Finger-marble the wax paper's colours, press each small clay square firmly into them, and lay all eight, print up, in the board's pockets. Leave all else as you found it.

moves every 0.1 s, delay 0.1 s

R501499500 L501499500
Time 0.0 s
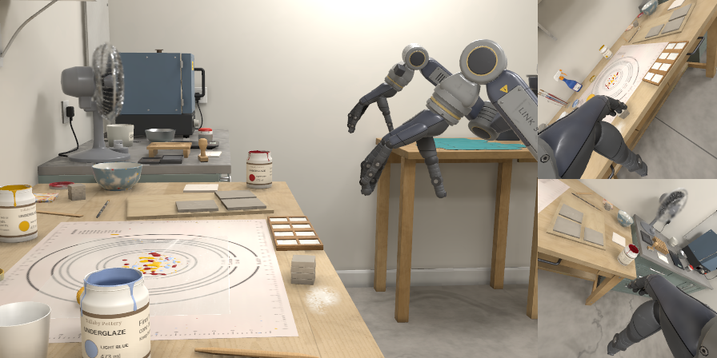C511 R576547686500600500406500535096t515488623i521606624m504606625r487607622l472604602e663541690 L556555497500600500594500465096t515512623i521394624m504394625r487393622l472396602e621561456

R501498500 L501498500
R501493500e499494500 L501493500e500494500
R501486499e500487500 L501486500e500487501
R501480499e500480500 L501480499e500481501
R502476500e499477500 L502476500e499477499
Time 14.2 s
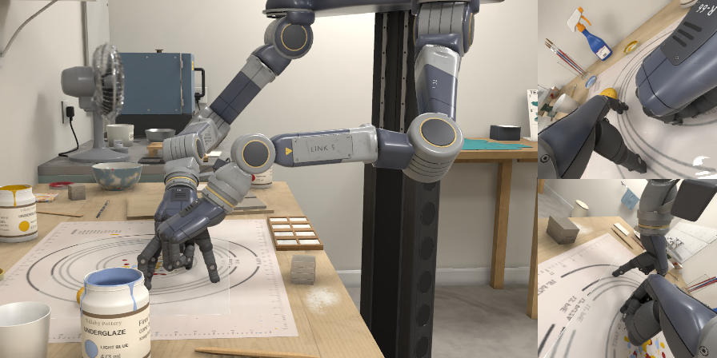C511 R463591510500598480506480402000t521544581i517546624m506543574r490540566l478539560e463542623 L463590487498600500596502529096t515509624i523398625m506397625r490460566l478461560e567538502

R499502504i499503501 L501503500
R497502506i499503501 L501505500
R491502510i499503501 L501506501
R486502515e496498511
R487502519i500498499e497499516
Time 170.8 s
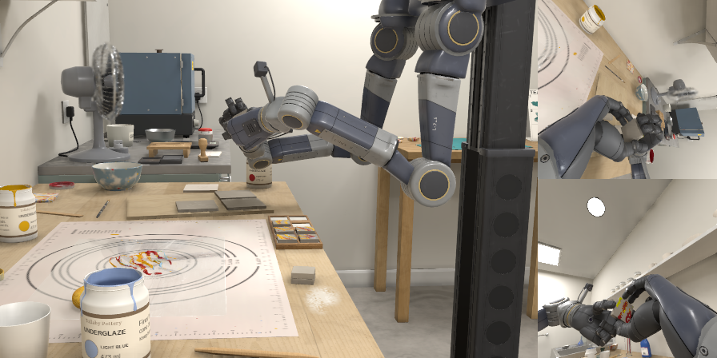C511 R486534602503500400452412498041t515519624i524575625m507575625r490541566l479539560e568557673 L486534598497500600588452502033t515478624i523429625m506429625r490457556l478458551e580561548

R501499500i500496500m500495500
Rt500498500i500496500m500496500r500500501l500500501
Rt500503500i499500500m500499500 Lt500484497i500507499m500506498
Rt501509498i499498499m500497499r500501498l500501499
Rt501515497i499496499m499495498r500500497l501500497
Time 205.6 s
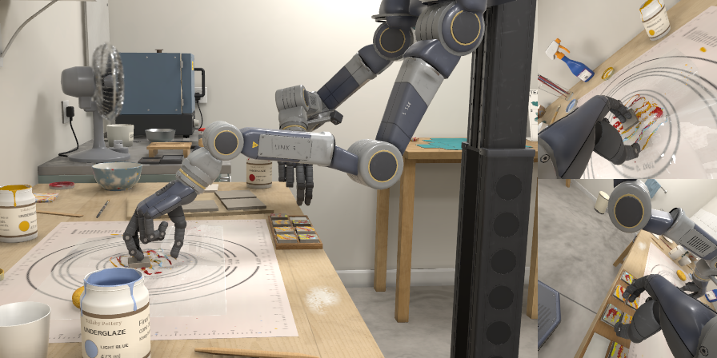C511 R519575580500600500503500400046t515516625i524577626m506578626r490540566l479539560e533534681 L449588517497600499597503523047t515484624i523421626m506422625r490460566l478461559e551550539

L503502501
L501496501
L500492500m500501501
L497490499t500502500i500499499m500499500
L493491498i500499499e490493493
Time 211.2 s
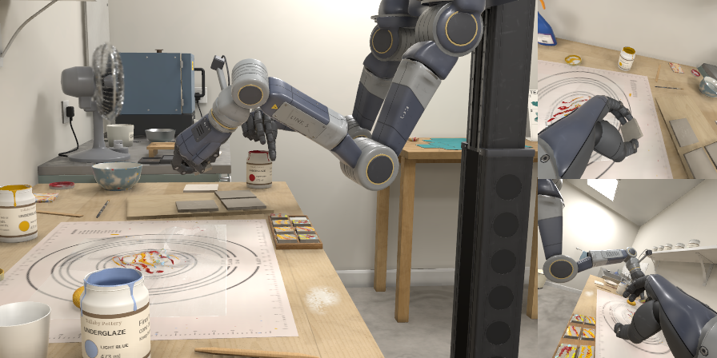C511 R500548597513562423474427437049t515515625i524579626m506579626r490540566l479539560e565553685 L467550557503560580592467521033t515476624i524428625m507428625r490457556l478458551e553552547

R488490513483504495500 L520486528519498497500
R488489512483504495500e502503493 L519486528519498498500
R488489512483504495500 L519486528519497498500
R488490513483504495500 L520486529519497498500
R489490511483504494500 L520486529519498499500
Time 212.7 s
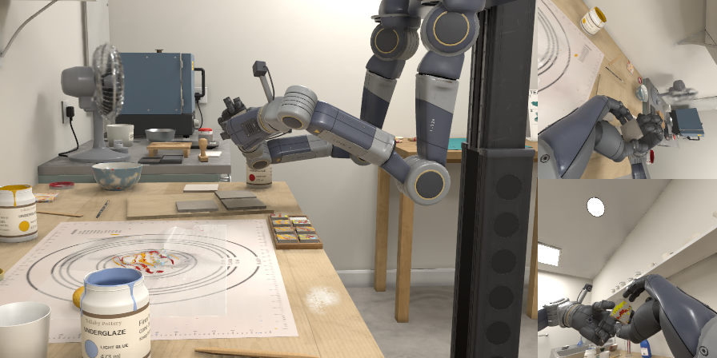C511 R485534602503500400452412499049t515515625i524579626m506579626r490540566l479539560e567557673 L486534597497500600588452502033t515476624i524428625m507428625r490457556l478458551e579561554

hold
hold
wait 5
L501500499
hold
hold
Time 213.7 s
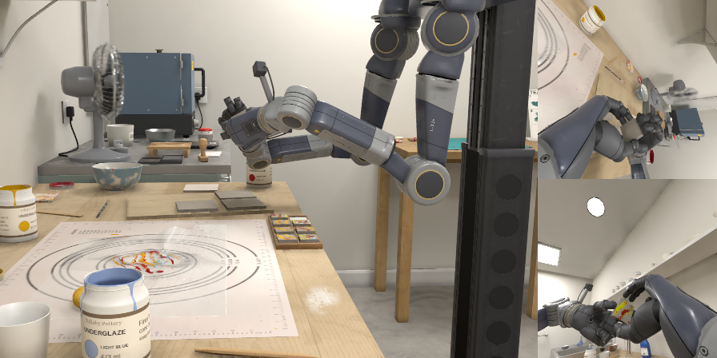C511 R485534602503500400452412498049t515515625i524579626m506579626r490540566l479539560e567557673 L486534597497500600588452503033t515476624i524428625m507428625r490457556l478458551e579561554

hold
Rt500509500i500491500m500491500
Rt500503500i500499500m500498500
R501500499t500508499i500497499m500496499r500500499l500500499
Rt500499500i500494500m500494500r499500500l500501500
R501499500t500499500i500495500m500495500l500501500
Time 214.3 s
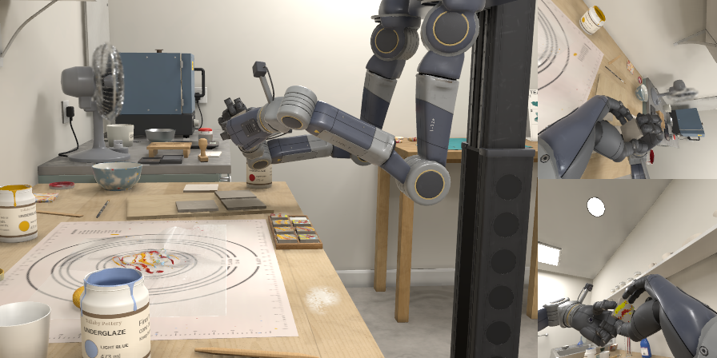C511 R485534602503500400452412498037t515521624i524573625m506572625r490540566l479539559e567557673 L486534597497500600588452503033t515476624i524428625m507428625r490457556l478458551e579561554

Ri500496500m500495500l500500501
Rt500504499i500500499m500499499
Rt501511498i500498499m500497498r501500498l500500498
Rt501516497i499495499m500495498r501500497l501500497
Rt501515497i499494499m500494498
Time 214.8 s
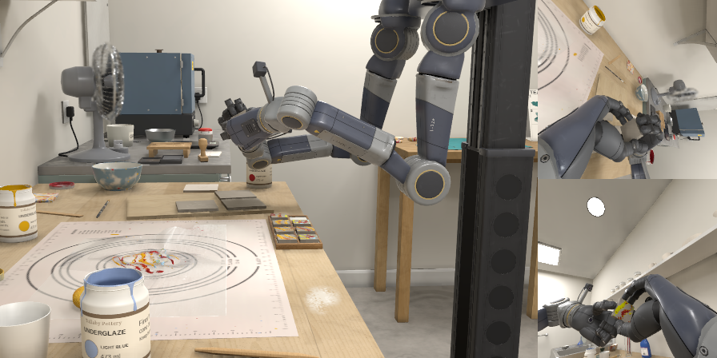C511 R485534602503500400452412498034t515521624i524571625m506570625r490540564l479539558e567557673 L486534597497500600588452502033t515476624i524428625m507428625r490457556l478458551e579561554

Ri499493499m500493498r500500497l501501497
Rr500500497
Rl500500498
Rr500500497l500500498
hold
Rr500500497l500501498
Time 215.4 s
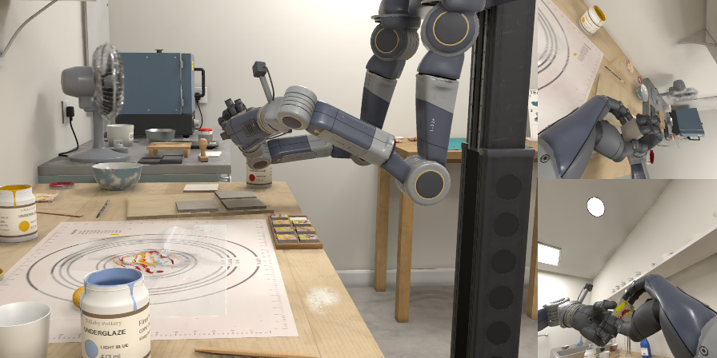C511 R485534602503500400452412498033t515522624i523570625m506570625r491540558l479541553e567557673 L486534597497500600588452502033t515476624i524428625m507428625r490457556l478458551e579561554

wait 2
Rr499501499l500501498 Lt500493499i500504499m500503499
L501499499t499500500i500501500m500501500
L501499498t500501500i500498500m500498500
Rr500502499 Lt500502500i500497500m500497500
R501500505 L502499494t500503500i500496500m500496500
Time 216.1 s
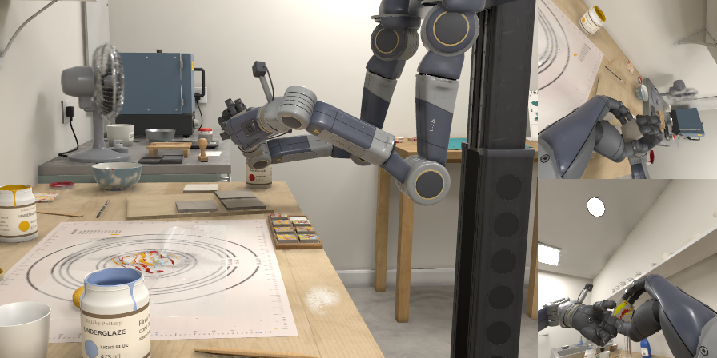C511 R485534602503500400452412498033t515522624i524570625m506570625r490541557l478542551e567557673 L486534597497500600588452502037t515478624i524426625m507426625r490457556l478458551e579561554

R501500513501499501500e499498507 L502499486t500506500i500495500m500495500r500501502l500501501
R504503515505498502500e500497510 L504500476499501503500t500506500r501503503l501502505
R508507510510497503500e501497511 L506501469497504507500r500501505l500501504
R512509503514496505500e500497511 L508502470495506511500r500501503l501502504
R513511498517496505500e499496511 L510501475494507514500t500501500r500499505l501501504
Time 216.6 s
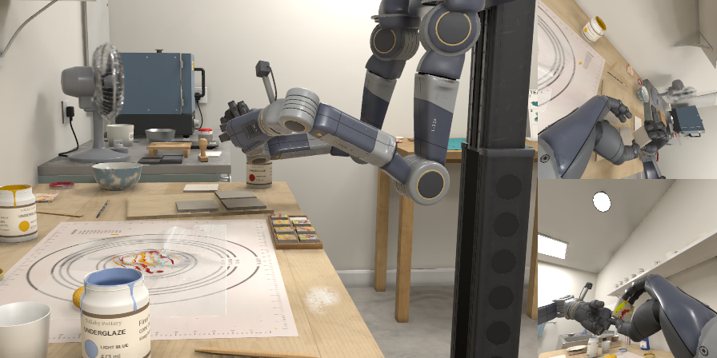C511 R488538607507514401456411485033t515522624i524570625m506570625r490542556l478542551e568556677 L488535584502504600592461500048t515485624i524421625m507421625r490459560l478460555e578560553

R513512495517495505500 L511501480493509515500t500501500r500501505l501501504
R514512495517495506500 L511501483493509516500
R514512495517495506500 L510501483493509516500r500500502
R514512495517496505500 L511502483493508516500r500500501l500500501
R513512494518496505500 L511502483493508516500r500500501
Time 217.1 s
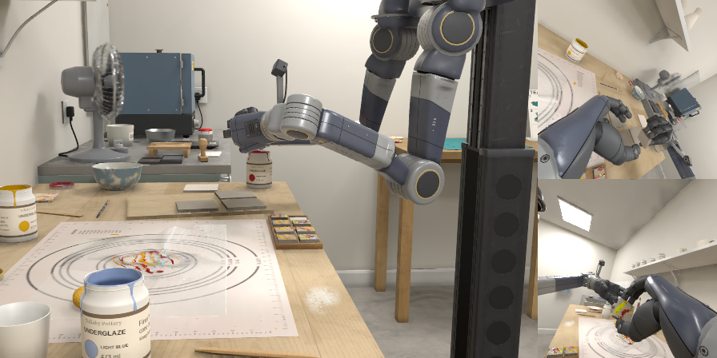C511 R495546605512545412467418453033t515522624i524570625m506570625r490542556l478542551e568554682 L493536574514519597599489488049t515485624i524421625m507421625r490459565l479461559e574560552

R514511494518495506500e493493515 L511501483493509516500
R514511494517495506500e493492515 L511501483493509516500
R514512494517495505500e493492512 L511502483493508515500
R514513494517495505500e492492511 L511501483493508515500
R514513494517495506500e491491511 L511501483493509516500
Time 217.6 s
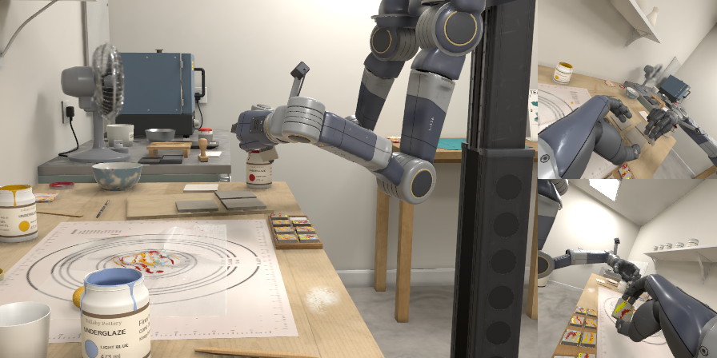C511 R502554602513573433480436426033t515522624i524570625m506570625r490542556l478542551e565550689 L499538564521536591595515473049t515485624i524421625m507421625r490460566l479461560e569559550

R514512494517496506500e489490511 L511501483493509516500
R515512493517496505500 L512501483493509515500e492497489
R515513493517495505500 L512501483493508515500e496498485
R515513493517495506500 L512502483493508516500e499499482
R515513493517495506500 L512502484493509516500e504499477
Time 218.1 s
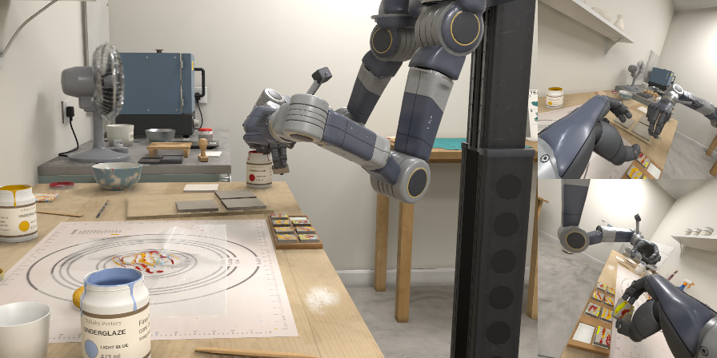C511 R510563599509593464494464407033t515522624i524570625m506570625r490542556l478542551e558545694 L505540554520556580579539453049t515485624i524421625m507421625r490460566l479461560e566558543

R514513493517496505500 L512501484493509515500e508498473
R514513493517496505500 L512501483493508515500e511497472
R515514493516495505500 L512502483493508516500e512497472
R514518494515495505500 L512502484493508516500e512496472
R512525495513496505500 L513502484493509515500e513494473
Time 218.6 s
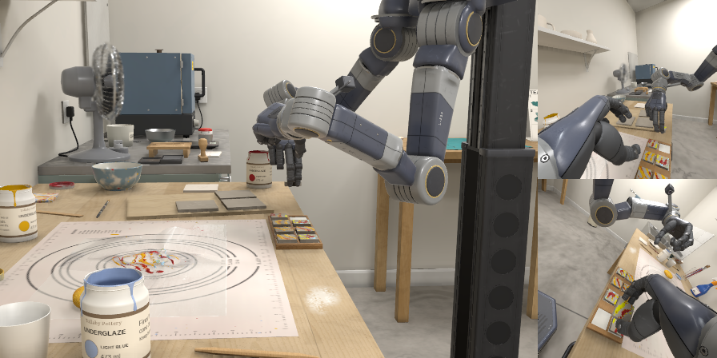C511 R516571597503600492503492400033t515522624i524570625m506570625r490542556l478542551e546538693 L510542545514570570559551438049t515485624i524421625m507421625r490460566l479461560e572556529

R508526497509498503500 L513501484493509515500e513492473
R504522499 L513501484493508516500e514492475
R502513501 L512502485493508515500e514492476
R501505501 L512502486494508514500e513491478
R501501501 L510501488495507512500e511492482
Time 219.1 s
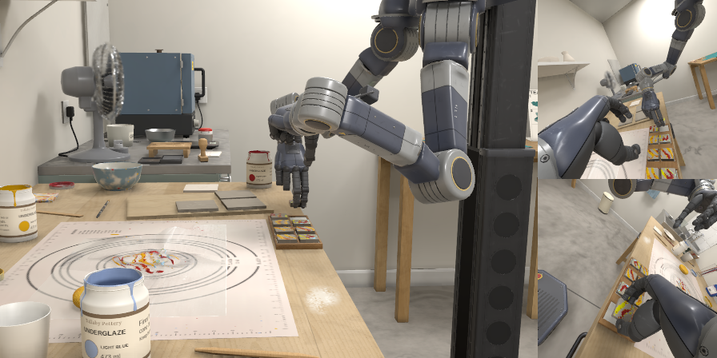C511 R518581596500600500505500400033t515522624i524570625m506570625r490542556l478542551e546539691 L516543536503580560532556424049t515485624i524421625m507421625r490460566l479461560e579552515

R501500501 L507501492496504508500e508494488
L504500496498502504500e504496493
L502500499499501502500
hold
L501499501
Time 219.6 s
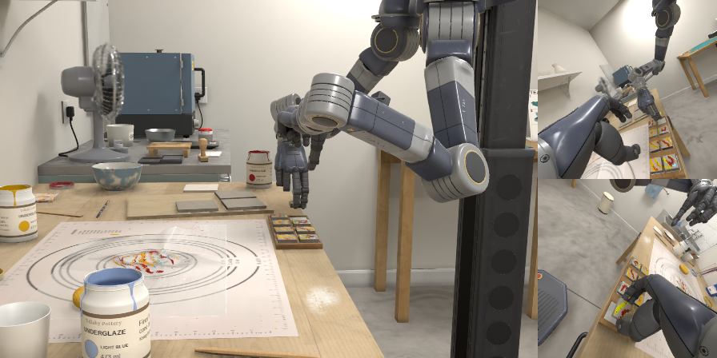C511 R518581596500600500505500400033t515522624i524570625m506570625r490542556l478542551e546539691 L518544533498582557524555420049t515485624i524421625m507421625r490460566l479461560e582550512

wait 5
L501499502
hold
hold
hold
R502506500
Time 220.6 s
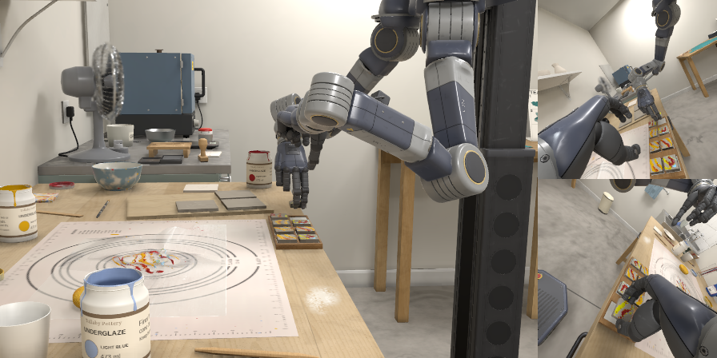C511 R518581596500600500505500400033t515522624i524570625m506570625r490542556l478542551e546539691 L518544533498582557524555420049t515485624i524421625m507421625r490460566l479461560e582550512

R502512499
R501513499
R501510500
R501507501
R501505501
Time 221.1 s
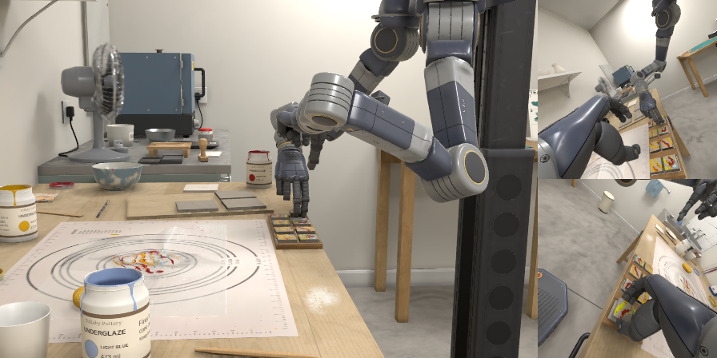C511 R518587596500600500505500400033t515522624i524570625m506570625r490542556l478542551e548541690 L518544533498582557524555420049t515485624i524421625m507421625r490460566l479461560e582550512

hold
Rt500510498i500495499m500495499
Rt500503500i500498500m500498500
Rt500499500i500501500m500501500
Rt500498500i500502500m500502500
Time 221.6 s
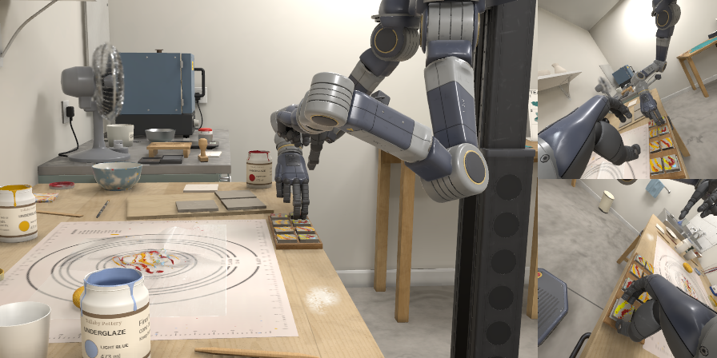C511 R518587596500600500505500400035t515520624i524571625m506571626r490542556l478542551e548542690 L518544533498582557524555420049t515485624i524421625m507421625r490460566l479461560e582550512

Rt500497500i500504500m500503500
Rt500496500i500504500m500504500
Rt500498500i500504500m500505500r500499502l500499501
Rt500499500r500497503l501497503
Ri500502500r500499506l500498505
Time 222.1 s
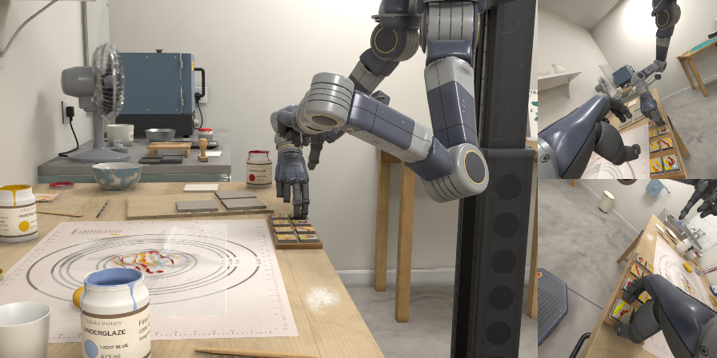C511 R518587596500600500505500400045t515517624i524576625m506577626r490541558l478540552e548542690 L518544533498582557524555420049t515485624i524421625m507421625r490460566l479461560e582550512

Rr500499504
Rr500500503l500500502
Rr500500502l500501503
Rr500500502
R501500499r500500502l501500502
R501500498r500500502
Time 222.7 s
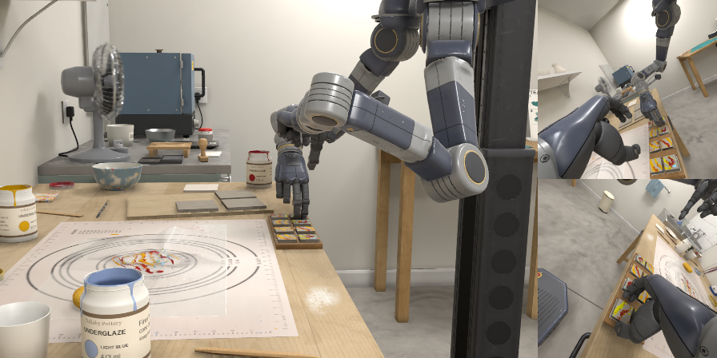C511 R518587595500600500505500400046t515517624i524577625m506577626r490540564l478540558e548542690 L518544533498582557524555420049t515485624i524421625m507421625r490460566l479461560e582550512

R501500498r500500502l500500501
R501499499l500500501
hold
hold
R501498501
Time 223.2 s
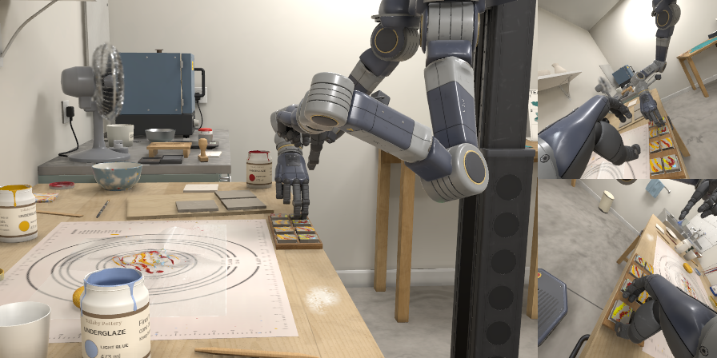C511 R518587595500600500505500400046t515517624i524577625m506577625r490540566l479540559e548542690 L518544533498582557524555420049t515485624i524421625m507421625r490460566l479461560e582550512

R501496502l500499500
R501492503
R501487503
R501481502
R501477501
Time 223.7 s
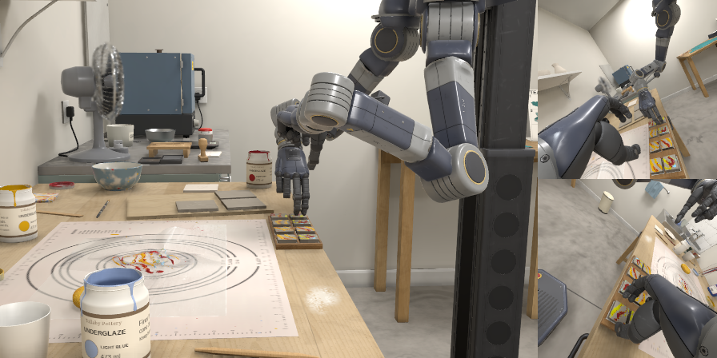C511 R518582596500600500505500400046t515517624i524577625m506577625r490540566l478539559e547540691 L518544533498582557524555420049t515485624i524421625m507421625r490460566l479461560e582550512

R501479501500499500500
R501484501
R502491501
hold
hold
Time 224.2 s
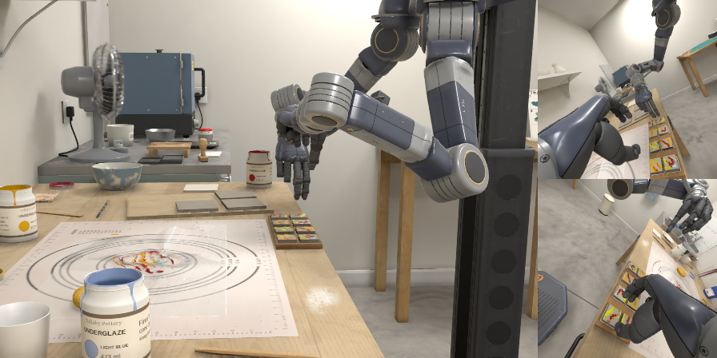C511 R518575596500600500506500400046t515517624i524577625m506577625r490540566l478539559e544538691 L518544533498582557524555420049t515485624i524421625m507421625r490460566l479461560e582550512

hold
R500492501t500492500i500508500m500508500
R501482502t500488500i500512500m500512500
R502471506498501500500
R503464511495503499500e503493513
R504466521490504498500e520500521
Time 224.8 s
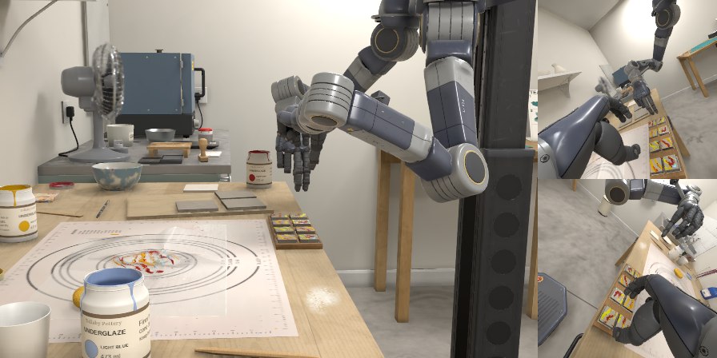C511 R519566597500600498505498400068t515506624i524588625m506588625r490540566l478539559e543536694 L518544533498582557524555420049t515485624i524421625m507421625r490460566l479461560e582550512

R505471530486505498500e539509525
R506475533484506498500
R507478533485506497500 L501499501
R506481530486506497500
R505483526488505498500
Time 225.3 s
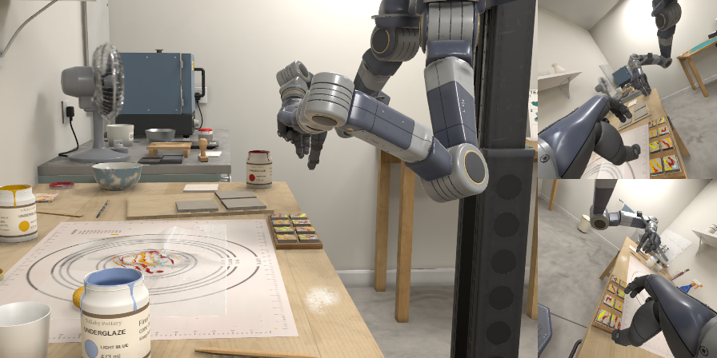C511 R522550613502595469492469405069t515505624i524589625m506589625r490540566l478539559e569542703 L518543533498582557524555420049t515485624i524421625m507421625r490460566l479461560e582550512

R504488519491503498500
R502493512494502498500
R501497506
hold
hold
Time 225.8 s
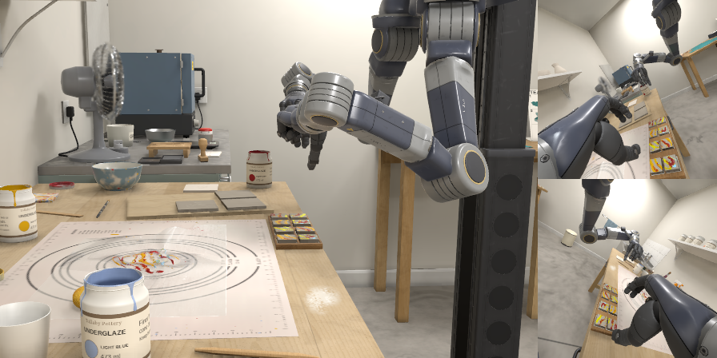C511 R523546619503591459488460409069t515505624i524589625m506589625r490540566l478539559e578545702 L518544533498582557524555420049t515485624i524421625m507421625r490460566l479461560e582550512

hold
hold
hold
hold
hold
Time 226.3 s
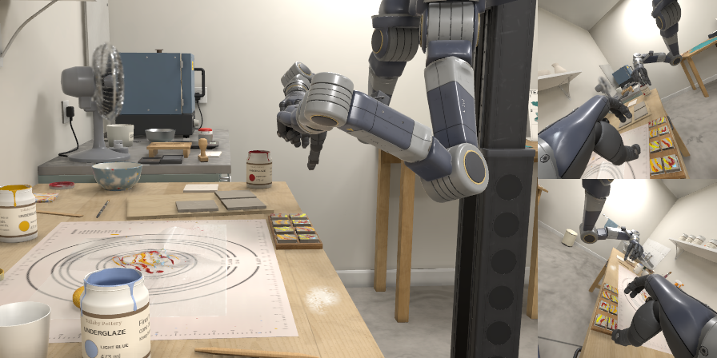C511 R523546619503591459488460409069t515505624i524589625m506589625r490540566l478539559e577545702 L518544533498582557524555420049t515485624i524421625m507421625r490460566l479461560e582550512

hold
hold
hold
hold
hold
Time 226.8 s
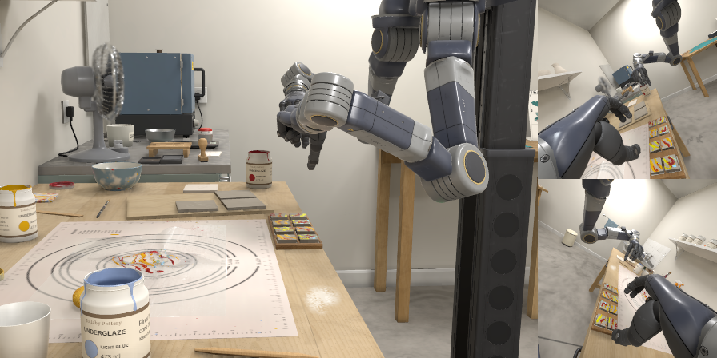C511 R522546619503591459488460409069t515505624i524589625m506589625r490540566l478539559e577544702 L518544533498582557524555420049t515485624i524421625m507421625r490460566l479461560e582550512

done
